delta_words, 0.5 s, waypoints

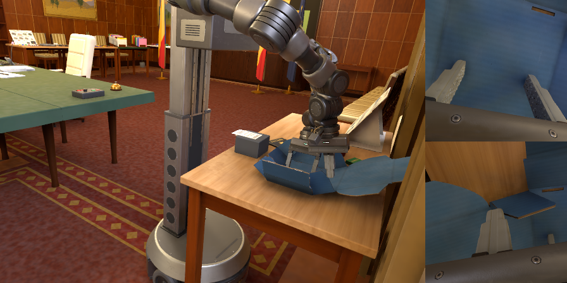R 394 376 805, 22 97 -14, -82 26 51, 0. L 352 451 954, -20 92 -32, -85 0 52, 80. Base. Camera 469, 2 35 94, 100 -7 0

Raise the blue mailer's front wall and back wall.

R left 51 down 6 away 30 tipaway 1 tipleft 1 L right 1 down 6 tipaway 0 open 1 B500500500
